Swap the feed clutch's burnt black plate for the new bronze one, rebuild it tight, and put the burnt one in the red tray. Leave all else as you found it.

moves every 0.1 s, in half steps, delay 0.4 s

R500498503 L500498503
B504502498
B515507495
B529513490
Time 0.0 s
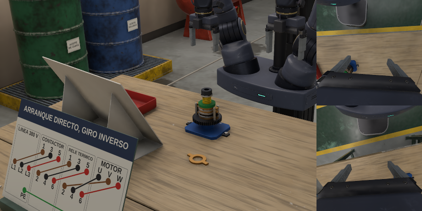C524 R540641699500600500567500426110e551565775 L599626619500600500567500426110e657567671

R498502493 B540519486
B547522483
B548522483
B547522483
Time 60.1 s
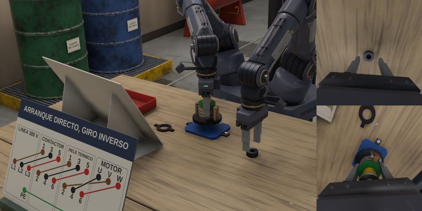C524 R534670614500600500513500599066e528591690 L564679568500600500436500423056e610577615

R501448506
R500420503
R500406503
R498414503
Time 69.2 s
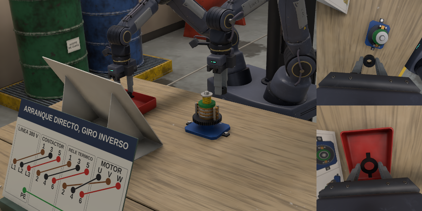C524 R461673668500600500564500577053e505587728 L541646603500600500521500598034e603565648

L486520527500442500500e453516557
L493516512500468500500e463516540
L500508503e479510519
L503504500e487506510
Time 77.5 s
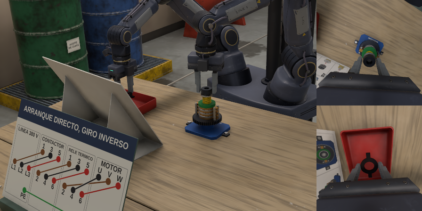C524 R461673668500600500564500577053e505587727 L534652614500600500599500488042e606568635

L503500502502384501500
L502500501502384501500
L502498501500384500500
L502498501500390500500e490498515
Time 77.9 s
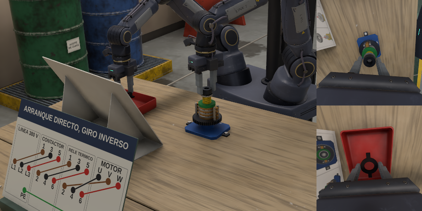C524 R461673668500600500564500577053e505587727 L534652614500600500564500577042e604567639

L503498500500418500500
L503500500500444500500e488500518
L503500502500456500500e470500550
L503500502500458500500e452504580
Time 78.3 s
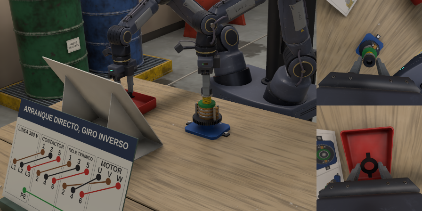C524 R461673668500600500564500577053e505587727 L534652614500600500487500599042e602566643

L502498501500458500500e441512591
L500498500500470500500e454514565
L501498498
L504498498
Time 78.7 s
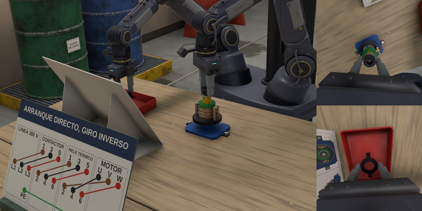C524 R461673668500600500564500577053e505587727 L534652614500600500457500590042e597566654

hold
L503498500498500499486
hold
L503500500499504502500e493502509
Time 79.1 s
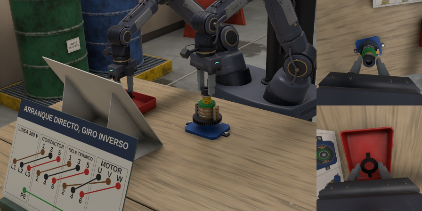C524 R461673668500600500564500577053e505587727 L534652614500600500446500584042e591568662

L504500501499538502500e495502506
L504500501498584499500
L504500501500610497500
L504500501500618500490
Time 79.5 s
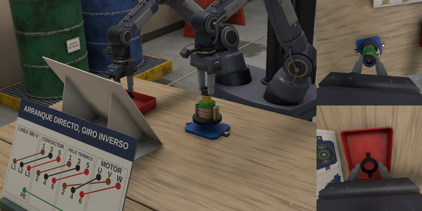C524 R461673668500600500564500577053e505587727 L534652614500600500447500585035e591568663

L504500501500618500500
L504500498500618500500
L504500498500618500500
L504500498498620499500
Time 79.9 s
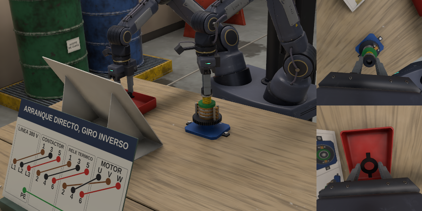C524 R461673668500600500564500577053e505587727 L534652614500600499518501598035e595567657

L504500498498618499500
L504500498498616499500
L504500498501618498500
L504500498500618497500
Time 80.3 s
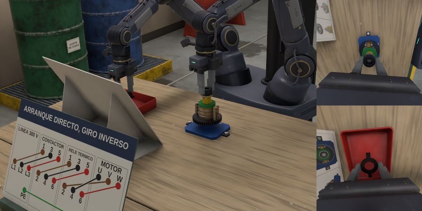C524 R461673668500600500564500577053e505587727 L534652614500600499593500537035e600566649

L503500500498618499500
L503498500498618499500
L503498500498618499500
L503498500498620499500
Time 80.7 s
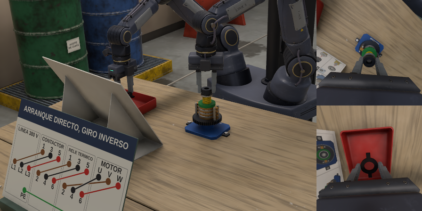C524 R461673668500600500564500577053e505587727 L534652614500600500592500461035e603566643

L503498500498620499500
L503498500498618499500
L503498500498618499500
L503498500498618499500
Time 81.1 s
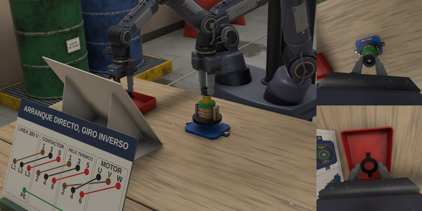C524 R461673668500600500564500577053e505587727 L534652614500600500527500404035e605567638

L503498500498620499500
L503498500500618500500
L503498500500616500500
L503498500500618500500
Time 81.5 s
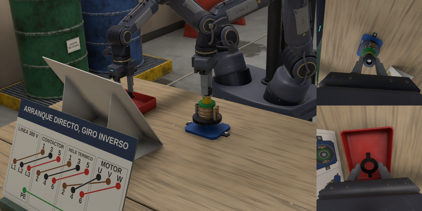C524 R461673668500600500564500577053e505587727 L534652614500600500441500419035e607569633

L503498500500620500500
L503498500500620500500e501504488
L503498500500616500500
L503498500498616499500
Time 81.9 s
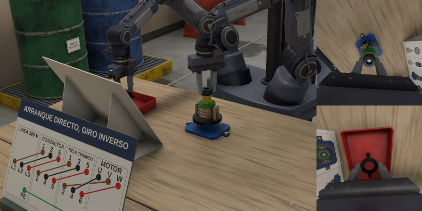C524 R461673668500600500564500577053e505587727 L534652614500600500400500507035e608570629

L504498501498594499500
L504498501500558500500
L504498501500536500500
L504498501498530499500
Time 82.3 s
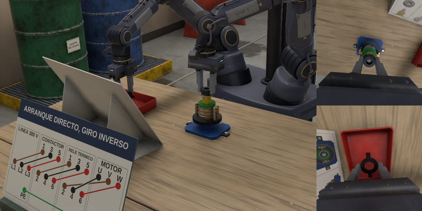C524 R461673668500600500564500577053e505587727 L534652614500600500440500580035e609571626

L504498501498530499500
L504500501500528500500e500506487
L504500501498528499500e504522460
L504500501498528499510e510538436
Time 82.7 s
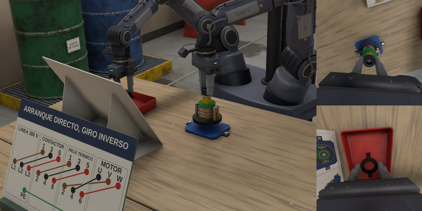C524 R461673668500600500564500577053e505587727 L534652614500600500466500594035e609572624

L504500501500518500508e507532449
L503498500500498500500
L503498500500454500500
L503500500500408500500
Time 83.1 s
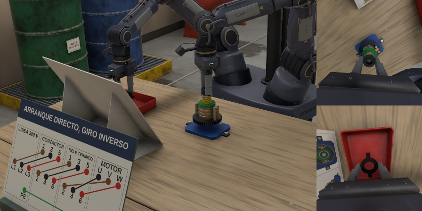C524 R461673668500600500564500577053e505587727 L534652614500600500485500599035e611576617

L503500502500384500500
L503498502500382500500
L502498501500382500500
L502498501499380502500
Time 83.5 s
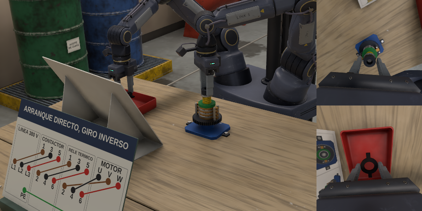C524 R461673668500600500564500577053e505587727 L534652614500600500454500589043e611576616

L502498501499384502500
L502500501500384500500
L502500501502382501500
L502498501500382500500
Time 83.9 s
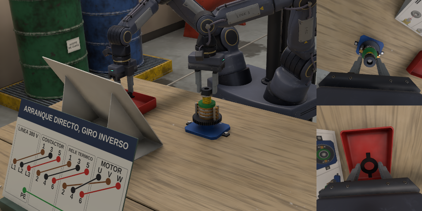C524 R461673668500600500564500577053e505587727 L534652614500600499402500519043e611574621

L502498501500382500500
L502498501499382502500
L502498501499382502500
L502498501500382500500
